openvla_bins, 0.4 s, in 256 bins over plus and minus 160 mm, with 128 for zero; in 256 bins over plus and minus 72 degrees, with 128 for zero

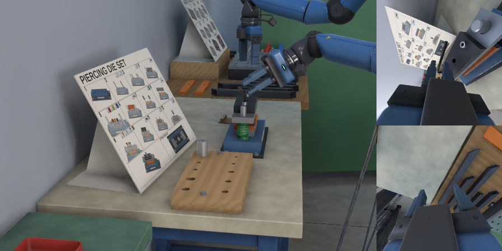R 219 -239 2067, 0 96 28, -43 -25 87, 70. L 167 -109 1594, -85 53 -2, 50 82 27, 19. Base. Camera 513, -1 -96 -28

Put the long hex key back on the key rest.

128 128 128 128 128 128 190 120 134 128 128 127 127 60 128 128 128
